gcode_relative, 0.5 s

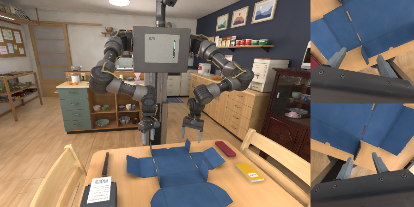R 353 -103 809, 0 1 -100, 63 -77 -1, 53. L 372 146 815, 3 -6 -100, -57 -82 3, 85. Base. Camera 1139 -186 1290, -94 14 -31, 14 99 2

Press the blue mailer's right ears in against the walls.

T1 G91 G1 X-8.6 Y9.6 Z-0.6 A0.0 B0.0 C19.3 S89.6
T2 G91 G1 X39.3 Y-47.7 Z-3.5 A-4.6 B-4.4 C-18.9 S92.5
